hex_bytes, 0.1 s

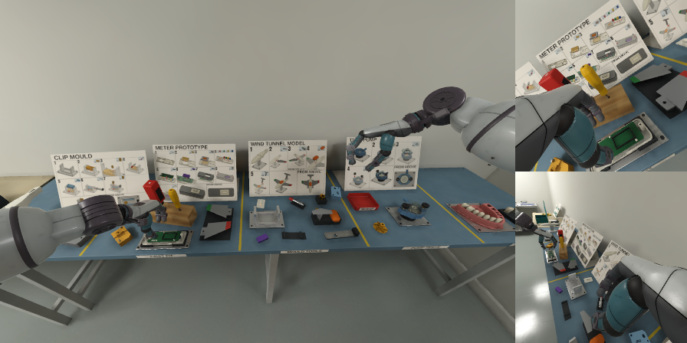R 364 343 496, -29 91 -30, -72 0 69, 34, tips 21 31 153, 30 86 154, 6 86 154. L -398 589 411, 0 100 1, 1 1 -100, 54, tips 21 -21 154, 30 -95 155, 6 -96 155. Base. Camera 688, 0 61 79, 100 0 0

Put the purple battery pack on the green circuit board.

800800800800800800B678008008008008008008008008007FF8647FD8008008008A6800800800800800800800800800800800800
